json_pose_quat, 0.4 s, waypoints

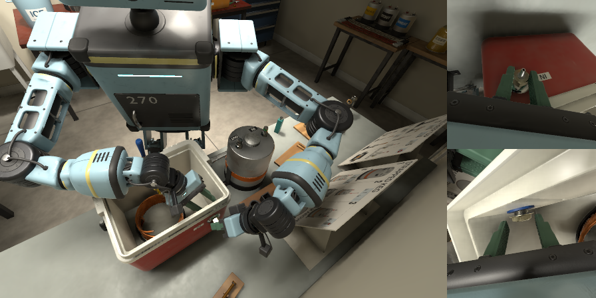R 388 148 903, 8 61 -79, 39 -75 -54, 45. L 454 187 900, -25 -57 -78, 46 -78 42, 25. Base. Camera 703 146 1542, -64 9 -76, 7 100 6
{"right": {"position": [0.388, 0.148, 0.903], "rotation": [0.311, -0.929, -0.174, -0.101], "gripper": 0.045}, "left": {"position": [0.454, 0.187, 0.900], "rotation": [0.269, 0.924, 0.190, -0.192], "gripper": 0.025}, "base": [0.000, 0.000, 0.000]}

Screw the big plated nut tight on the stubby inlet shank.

{"right": {"position": [0.388, 0.147, 0.903], "rotation": [0.179, -0.950, -0.211, -0.143]}, "left": {"position": [0.455, 0.185, 0.901], "rotation": [-0.043, 0.921, 0.264, -0.282], "gripper": 0.012}, "base": [-0.001, 0.000, 0.001]}
